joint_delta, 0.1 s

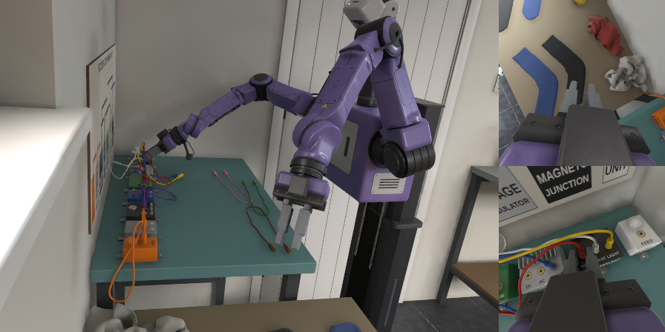R joints 118 65 40 99 -129 -45 95, 645 -433 876, 75 -22 -63, -28 -96 0, 18. L joints 162 -15 -27 124 16 -21 28, 466 445 993, 34 42 -84, 77 -64 -1, 20. Torso joints 685. Base. Camera 777 1058 1349, -32 -90 -31, -95 30 11

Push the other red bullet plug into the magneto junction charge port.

R526501489504567492452507 L500500500501500501499500 B500500500
